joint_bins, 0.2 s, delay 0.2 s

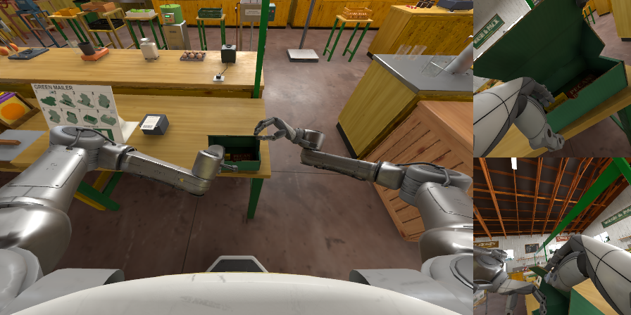R joints 43 53 -71 89 18 48 86, 593 -87 1022, -26 92 -28, 62 38 69, 1, tips 17 42 134, 25 59 135, 7 60 135, -12 57 131. L joints 62 43 -98 124 10 -84 110, 557 73 881, 15 0 -99, -99 2 -15, 69, tips 12 -8 134, 25 -93 136, 6 -93 135, -12 -94 131. Torso joints 770. Base. Head 0 52. Camera 132 -1 1462, 62 0 -79, 0 -100 0

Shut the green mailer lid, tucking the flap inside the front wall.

128 128 128 128 128 128 128 0 128 128 128 128 128 128 128 128 128 128 128 128 125 127 125 121 124 135 130 170 128 128 128 128 128 128 128 128 128 128 128 128 128 128 128 128 128 128
